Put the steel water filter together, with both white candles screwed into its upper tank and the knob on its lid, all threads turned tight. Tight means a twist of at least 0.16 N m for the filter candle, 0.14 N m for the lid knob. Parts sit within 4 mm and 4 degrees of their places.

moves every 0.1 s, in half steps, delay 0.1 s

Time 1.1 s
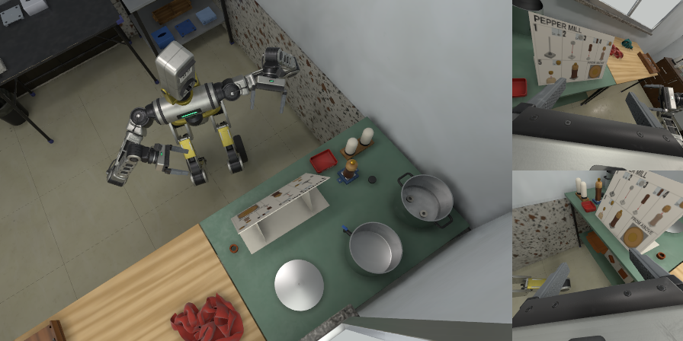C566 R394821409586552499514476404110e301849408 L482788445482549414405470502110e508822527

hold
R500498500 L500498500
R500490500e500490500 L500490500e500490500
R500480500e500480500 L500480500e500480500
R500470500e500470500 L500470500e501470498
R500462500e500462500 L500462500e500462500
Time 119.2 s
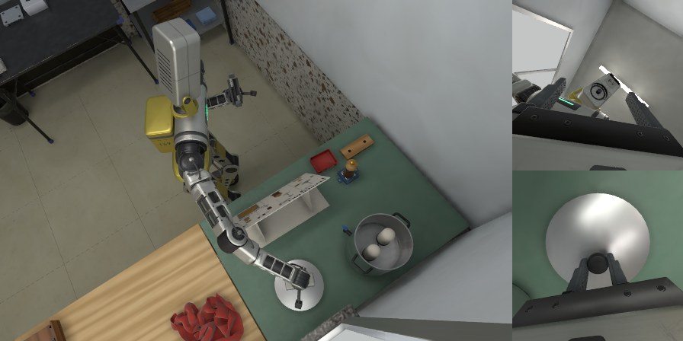C566 R507870286500600500400500508033e451781316 L450785474513412454483453586110e372836485

R500504500500614500500e508496503
R500504500500614500500
R500504500501614498500
R500504500501616498500
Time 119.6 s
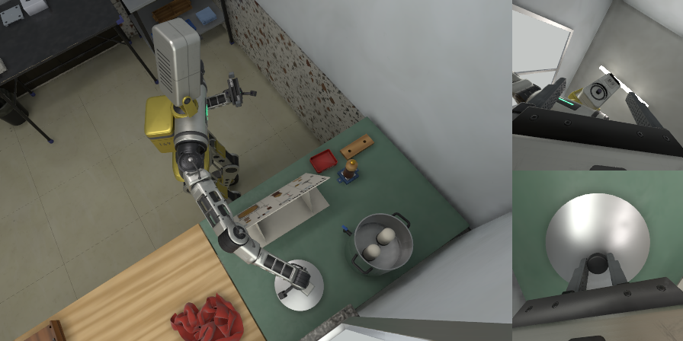C566 R507870286500600500439500579033e452780317 L450785474513412454483453586110e372836485

R500504500500608500500
R500504500500568500500
R500504500500526500500
hold
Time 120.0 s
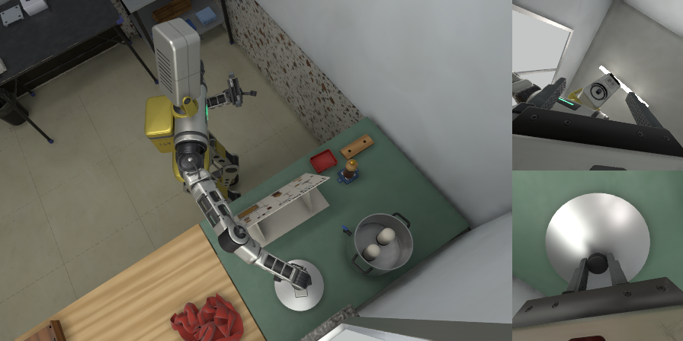C566 R507870286500600500495500600033e452780317 L450785474513412454483453586110e372836485

hold
R500500500
hold
hold
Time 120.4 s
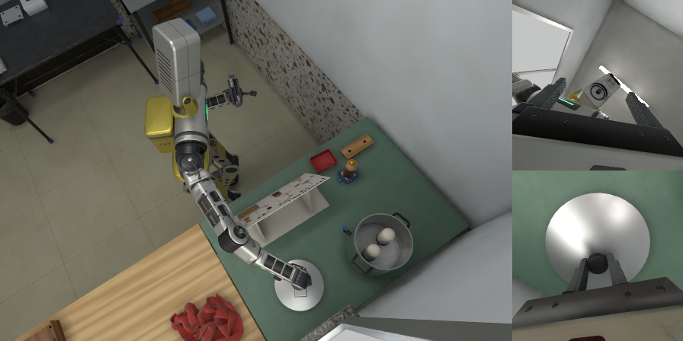C566 R507870286500600500496500600033e452780317 L450785474513412454483452586110e372836485

hold
R500500500500500500514
hold
hold
hold
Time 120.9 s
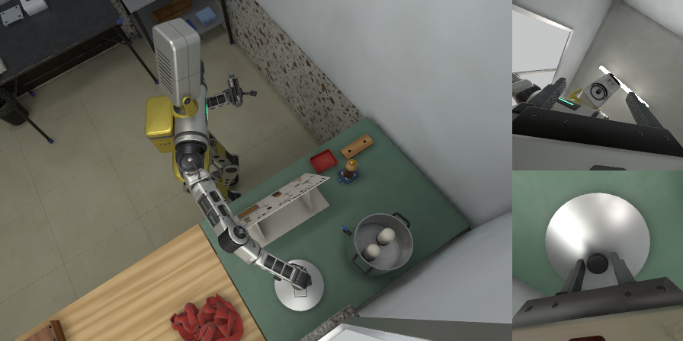C566 R507870286500600500496500600047e452780317 L450785474513412454483452586110e372836485

R500502500500496500500
R500502500500460500500
R500502500500414500500
R500502500500388500500
R500502500500380500500
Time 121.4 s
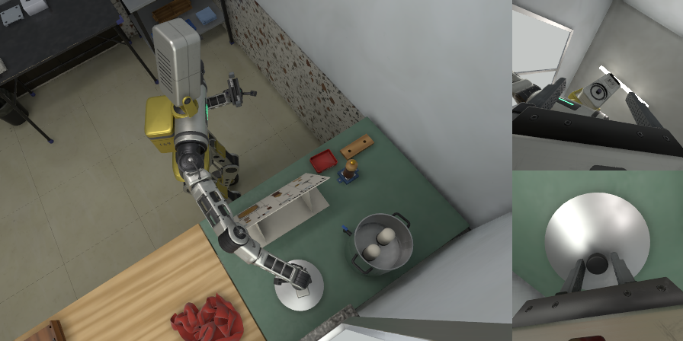C566 R507871286500600500456500590047e452781317 L450785474513412454483452586110e372836485

R500500500500380500500
R499498497500380500500
R500500500500380500500
R500500500498378499500
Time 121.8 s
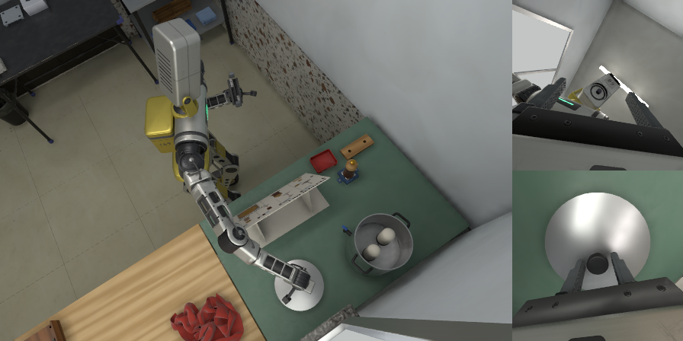C566 R507871285500600500403500523047e451782317 L450785474513412454483452586110e372836485

R500500500498378499500
R500500500500380500500
R500500500499380502500
R502500501500380500500e502498501
